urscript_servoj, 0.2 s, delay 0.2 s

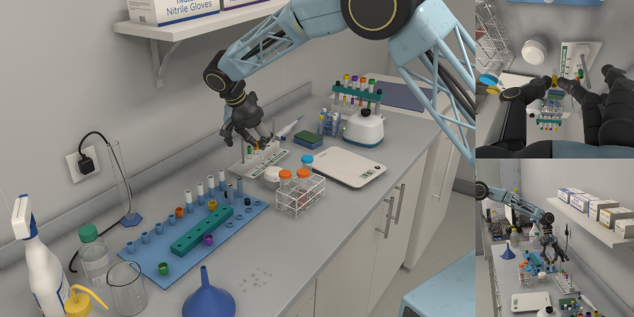R joints -30 37 -16 86 -18 61 9, 784 136 1042, 10 -41 -91, 96 29 -3, 7, tips 0 -17 175, 30 94 176, 0 13 177, -30 108 170. Torso joints 480. Base. Camera -106 710 1592, 76 -43 -50, -52 -85 -5
servoj([-0.5295, 0.6379, -0.2768, 1.5055, -0.3107, 1.0686, 0.1555])
rq_move(244)
set_thumb([0.000, -0.017, 0.175])
set_index([0.030, 0.094, 0.176])
set_middle([0.000, 0.013, 0.177])
set_ring([-0.030, 0.108, 0.170])
set_torso([0.480])
set_base([0.000, 0.000, 0.0000])

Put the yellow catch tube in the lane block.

servoj([-0.3667, 0.7026, -0.3341, 1.3763, -0.0735, 1.0355, -0.2762])
rq_move(255)
set_thumb([0.000, -0.010, 0.172])
set_index([0.030, 0.095, 0.176])
set_middle([0.000, 0.001, 0.172])
set_ring([-0.030, 0.108, 0.171])
set_torso([0.479])
set_base([0.000, 0.000, 0.0001])
